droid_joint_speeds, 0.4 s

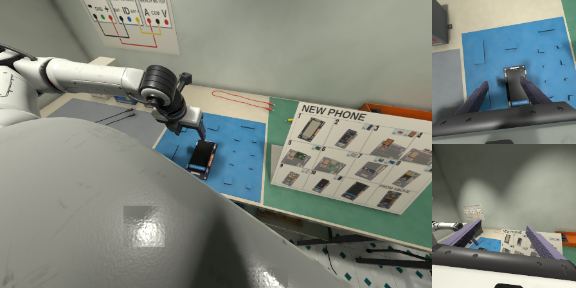R joints 10 46 65 137 -61 84 17, 314 -279 470, 69 72 -7, 67 -67 -31, 128. L joints 78 80 -85 141 -115 86 83, 360 320 114, 30 12 -95, 35 -93 -1, 90. Torso joints 386. Base. Head 35 53. Camera 130 42 523, 49 34 -80, 58 -82 0

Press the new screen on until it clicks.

[0.00, 0.00, 0.00, 0.00, 0.00, 0.00, 0.00, 0.00, 0.01, 0.55, 0.13, -0.25, 0.24, -0.27, -0.76, 0.30, 0.000, 0.000, 0.000, 0.000, 0.00, 0.00]
